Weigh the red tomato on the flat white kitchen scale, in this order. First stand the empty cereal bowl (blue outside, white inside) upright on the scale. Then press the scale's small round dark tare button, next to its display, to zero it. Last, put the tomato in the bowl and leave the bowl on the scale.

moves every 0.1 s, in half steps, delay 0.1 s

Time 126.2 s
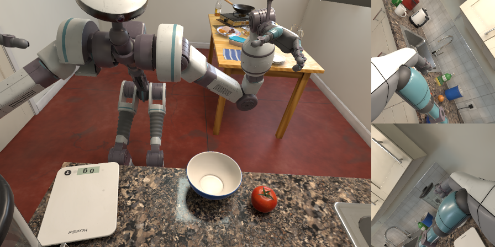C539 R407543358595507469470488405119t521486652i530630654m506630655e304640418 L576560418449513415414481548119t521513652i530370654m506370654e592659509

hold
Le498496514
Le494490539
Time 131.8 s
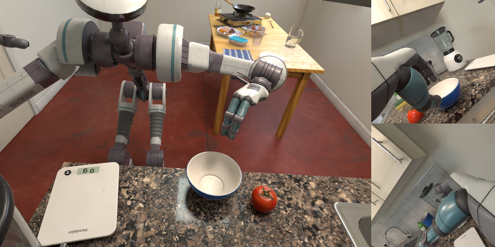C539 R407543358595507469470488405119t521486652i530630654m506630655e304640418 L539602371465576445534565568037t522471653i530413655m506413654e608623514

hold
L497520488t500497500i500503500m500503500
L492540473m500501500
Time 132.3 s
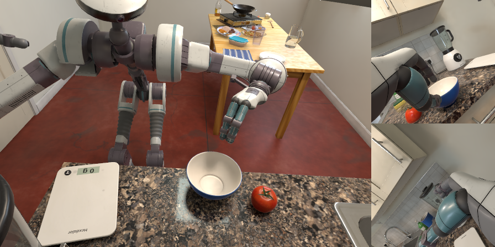C539 R407542358595507469470488405119t521486652i530630654m506630655e304640418 L539605368464576445533565568033t522469653i530415655m506415654e608622513

L492552473t499498500i500504500m500505500
L490548478t499500501m500504501e507486490
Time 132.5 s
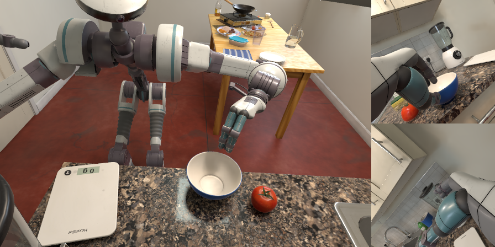C539 R407543357595507469470488405119t521486652i530630654m506630655e304640418 L538611365464576445533565568023t522462652i530421654m506417654e609621511

L492544483t500491498i500506498m500503499e505486493
L493538486t500501500i500501500m500501500
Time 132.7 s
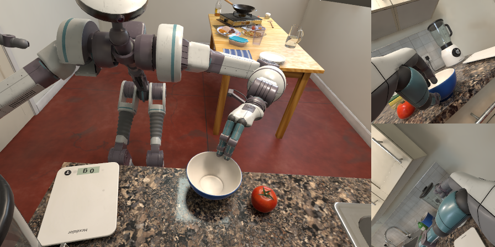C539 R407543358595507469470488405119t521486652i530630654m506630655e304640418 L537616362464576445533565568024t521465653i530421655m506419655e610620510

L497522492t500501501m500501500
L499510497t501493498i500504499m500504499
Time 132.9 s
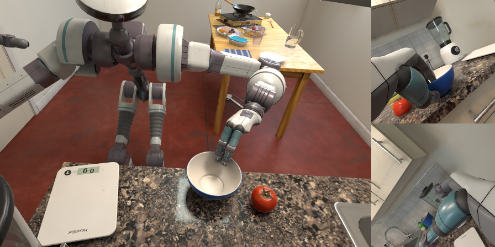C539 R407542358595507469470488405119t521486652i530630654m506630655e304640418 L536620361464576445533565568017t522460652i530424653m506421654e610619510

Lt500501500i500499500m500501500
Lt500498500i500501500m500501500
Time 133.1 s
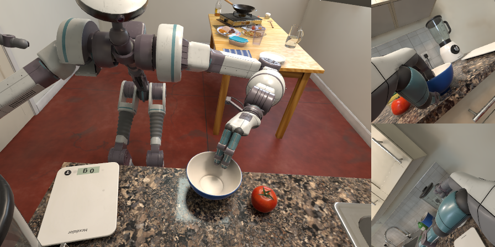C539 R407543358595507469470488405119t521486652i530630654m506630655e304640418 L536621360464576445533565568019t522462653i530423654m506422654e610619509

Lt500492498i500506499m500503499
Lt500501501i500501501m500502501
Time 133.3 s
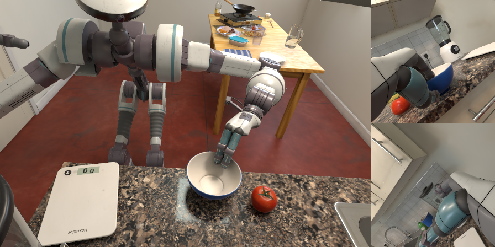C539 R407543358595507469470488405119t521486652i530630654m506630655e304640418 L536621361464576445533565568017t522460652i530423654m506423654e610619509

Lt500499501i500502501m500504501
Lt499506502i500501501m500503501
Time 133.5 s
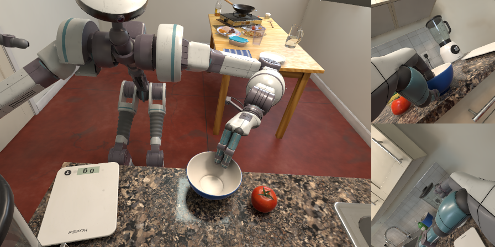C539 R407543358595507469470488405119t521486652i530630654m506630655e304640418 L536621360464576445533565568009t522455651i530427653m506425654e610619509

Li500505500m500505500
Lt500503500i500505500m500506500
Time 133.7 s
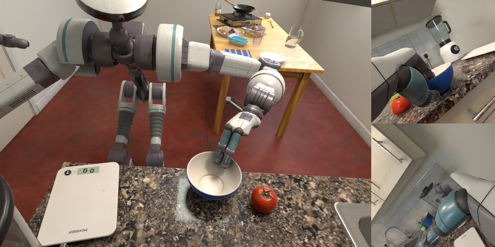C539 R407543358595507469470488405119t521486652i530630654m506630655e304640418 L536621361464576445533565568012t521459653i530426655m506426655e610619509

Li500505500m500501499
Lt501490498i500505498m500503498
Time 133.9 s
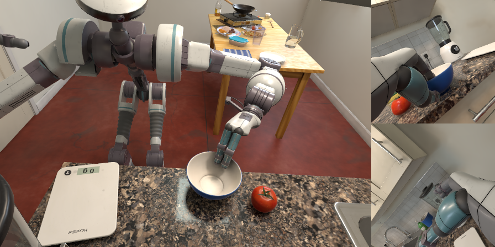C539 R407543358595507469470488405119t521486652i530630654m506630655e304640418 L536621360464576445533565568012t521461653i530429655m506428655e610619509

Lt502477493i500512494m500506496
Lt504466487i499519491m500511495
